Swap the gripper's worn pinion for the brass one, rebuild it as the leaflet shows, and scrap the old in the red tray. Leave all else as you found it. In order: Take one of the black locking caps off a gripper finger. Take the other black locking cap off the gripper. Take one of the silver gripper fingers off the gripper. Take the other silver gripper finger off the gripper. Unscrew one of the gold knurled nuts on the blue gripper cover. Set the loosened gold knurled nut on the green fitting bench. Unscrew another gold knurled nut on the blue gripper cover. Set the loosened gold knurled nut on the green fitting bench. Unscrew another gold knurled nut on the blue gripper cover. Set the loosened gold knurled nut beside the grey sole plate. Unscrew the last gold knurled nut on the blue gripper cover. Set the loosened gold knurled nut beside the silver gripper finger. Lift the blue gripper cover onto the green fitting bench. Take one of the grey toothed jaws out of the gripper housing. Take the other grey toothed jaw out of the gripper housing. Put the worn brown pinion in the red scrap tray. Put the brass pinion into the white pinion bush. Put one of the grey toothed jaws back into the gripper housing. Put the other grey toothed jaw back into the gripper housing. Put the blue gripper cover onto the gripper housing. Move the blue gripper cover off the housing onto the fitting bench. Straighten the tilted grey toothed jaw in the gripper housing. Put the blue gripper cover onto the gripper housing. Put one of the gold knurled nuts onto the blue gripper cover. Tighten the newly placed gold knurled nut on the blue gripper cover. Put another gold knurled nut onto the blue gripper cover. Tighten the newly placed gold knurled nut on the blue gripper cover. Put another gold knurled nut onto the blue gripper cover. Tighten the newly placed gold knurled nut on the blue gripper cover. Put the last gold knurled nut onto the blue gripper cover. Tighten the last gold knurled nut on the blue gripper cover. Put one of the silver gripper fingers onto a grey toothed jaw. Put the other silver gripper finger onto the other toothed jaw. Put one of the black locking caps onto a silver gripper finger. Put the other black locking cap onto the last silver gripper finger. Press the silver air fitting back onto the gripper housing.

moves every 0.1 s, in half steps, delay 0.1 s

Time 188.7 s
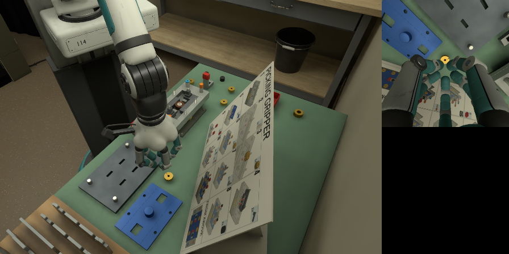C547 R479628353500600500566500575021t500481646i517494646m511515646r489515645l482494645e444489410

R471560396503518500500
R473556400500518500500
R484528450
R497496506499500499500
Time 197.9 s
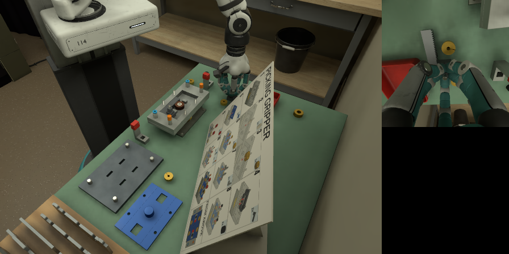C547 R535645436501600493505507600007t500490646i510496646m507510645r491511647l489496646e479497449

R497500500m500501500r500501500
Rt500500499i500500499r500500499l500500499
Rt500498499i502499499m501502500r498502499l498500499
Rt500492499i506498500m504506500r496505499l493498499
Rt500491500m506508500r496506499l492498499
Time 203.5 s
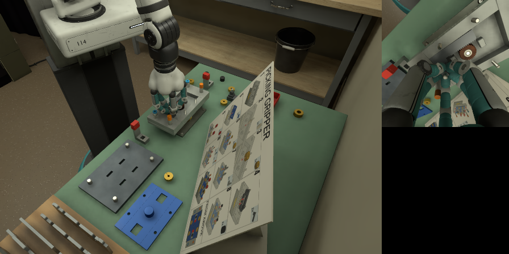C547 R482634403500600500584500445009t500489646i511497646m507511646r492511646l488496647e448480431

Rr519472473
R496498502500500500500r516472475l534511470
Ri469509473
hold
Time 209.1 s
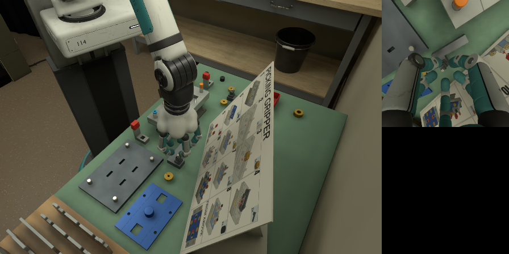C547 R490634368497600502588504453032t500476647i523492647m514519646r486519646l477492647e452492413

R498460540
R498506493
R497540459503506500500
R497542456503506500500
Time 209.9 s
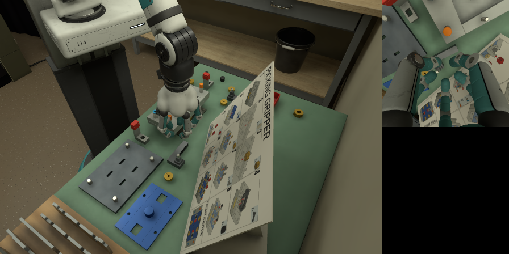C547 R490625379497600500590503457033t500475647i524492647m515520646r486520646l476492647e449484422

R496480609496484502500
R498520608496484502500
R497536596497486500500
R495534581497488500500
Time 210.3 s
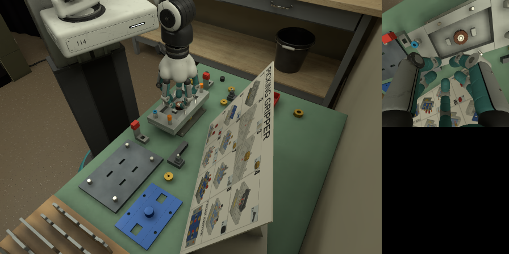C547 R489624403496600495595502469033t500475647i524492647m515520646r486520646l476492647e445477437

R496526557499492501500
R497516535500494500500
R498506517
hold
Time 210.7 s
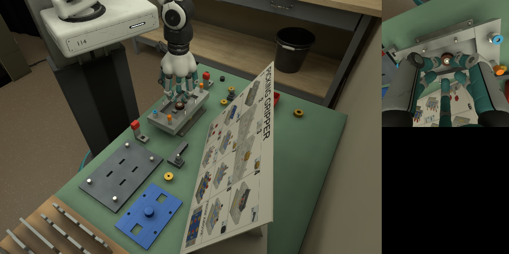C547 R489629414496600494597502474033t500475647i524492647m515520646r486520646l476492647e448477440

hold
hold
R497504500
R497512500
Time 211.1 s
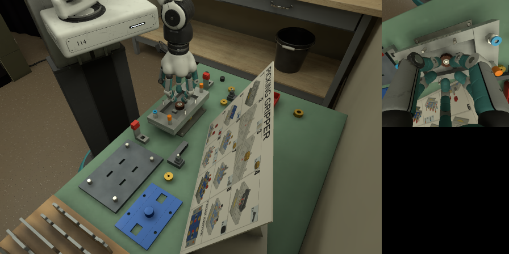C547 R489629414496600494597502474033t500475647i524492647m515520646r486520646l476492647e448477441

R499528499
R499542499
R497536500
R497522500t500503500i498501500m499499500r501499500l502501500
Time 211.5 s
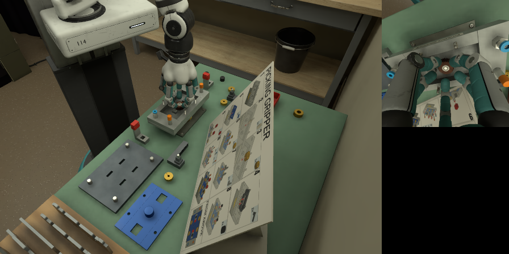C547 R489635414496600494597502474033t500475647i524492647m515520646r486520646l476492647e454480438

R497514500t500506500i495502500m497496500r503496500l505502500
R497510500
Rt500506500i495502500m497496500r502498501l498499501
Rt500502499i499500499m499499500r500501500l498499501
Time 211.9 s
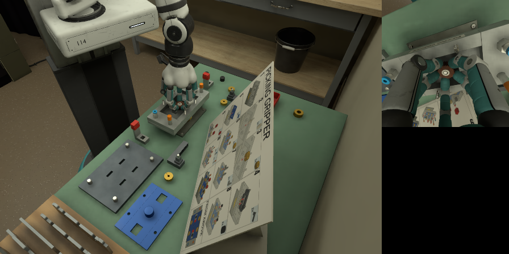C547 R489639414496600494597502474026t500479648i521493647m513518647r488516646l482494646e457482436

Rt500508496i490503495m495493496r505494496l506502497
Rt500513492i483505490m490486490r510487490l515505492
Rt500518490i477507486m486481486r514482487l520507488
Rm487482487
Rt500516491l519506489
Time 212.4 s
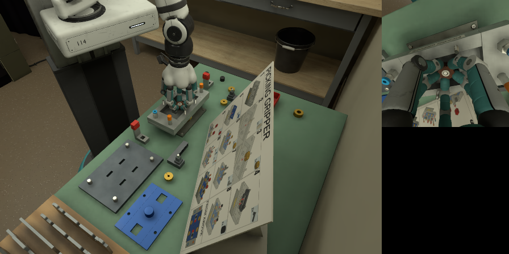C547 R489639414496600494597502474023t500481647i519494646m512516646r488515645l482494645e457483436

Ri479507488m487483488r513484488
hold
R497496500
R497490500
R497486500
R497482500
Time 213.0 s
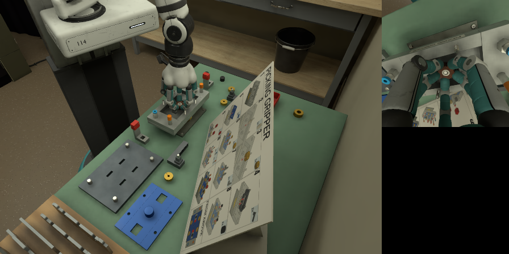C547 R489638414496600494597502474023t500481647i519494646m512516646r488515645l483495645e456482436

R497482500
R497482500
R499480501
R504478501i479507487m486484488
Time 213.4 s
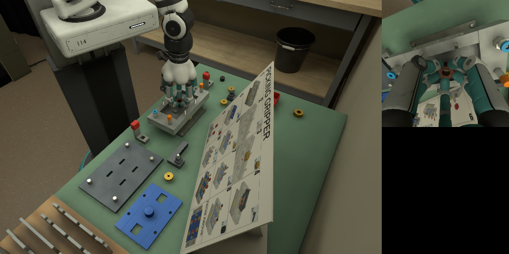C547 R489635414496600494597502474023t500481647i519494646m512516646r488515645l483495645e453480438

R534468507501500499500
R568458515
R591458520503500500500
R587466519
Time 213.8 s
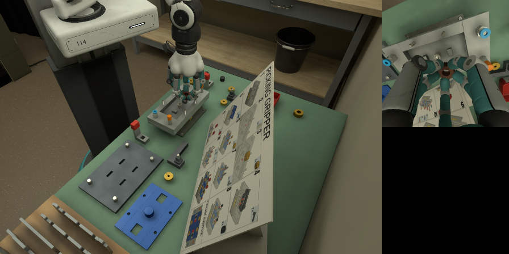C547 R497628415497600494597502474023t500481646i519494646m512516646r488515645l483495645e452478441

R510494504
R433520486
R429520485499500499500
R473504497
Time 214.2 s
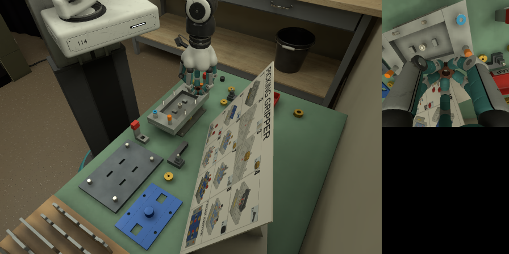C547 R501627416496600496597502474023t500481646i519494646m512517646r488515645l483495645e452479442

R538486509500500500500
R590472518501500499500
R611470525503500497500
R611472525504498498500
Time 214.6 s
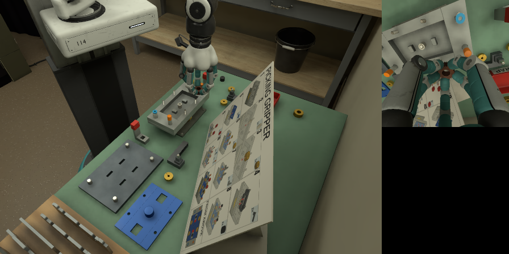C547 R508625418497600495597502474023t500481646i519494646m512517646r488515645l483495645e454479443

R610486524504498498500
R612500523503500497500
R612512523503500497500
R607520524503498497500
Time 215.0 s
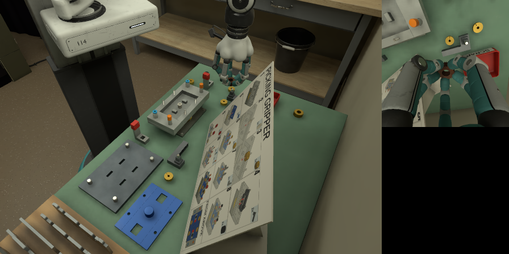C547 R534622423498600498597502475023t500481646i519494646m512517646r488515645l483495645e466487444

R594520523503500497500m485484487r514483487
R577516517501500496500
R553510511501500496500
R531506508
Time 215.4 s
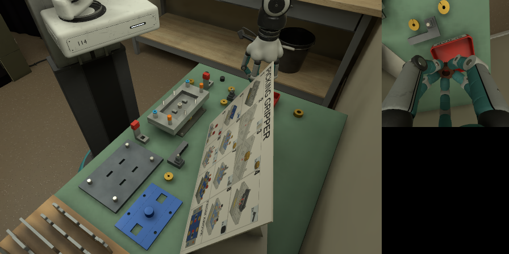C547 R555627428499600499597501475023t500481646i519494646m512517646r488515645l483495645e479498445

R514500502
hold
hold
hold
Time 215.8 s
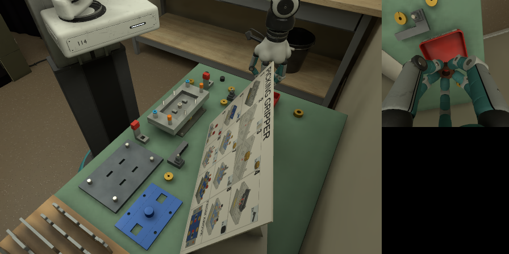C547 R560628429500600500597500475023t500481646i519494646m512517646r488515645l483495645e482501445

R497514500
R499532501
R499552501
R497558500
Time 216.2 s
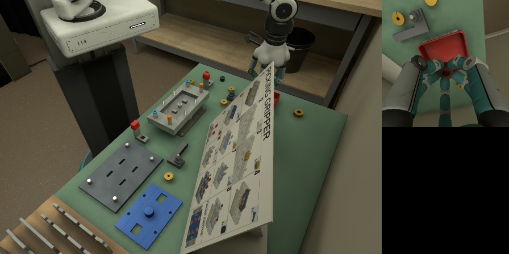C547 R560631429500600500597500475023t500481646i519494646m512517646r488515645l483495645e483503445

R497520500
R497474500
R496468502
R496492502
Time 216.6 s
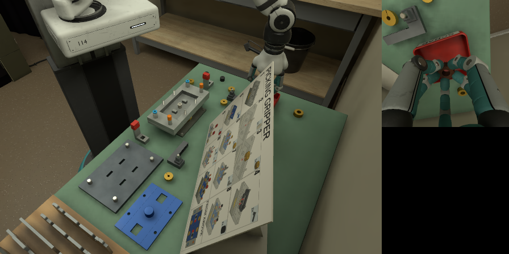C547 R561637429500600500597500475023t500481646i519494646m512517646r488515645l483495645e485506444

R497526500
R499552499
R497554500
R499540501
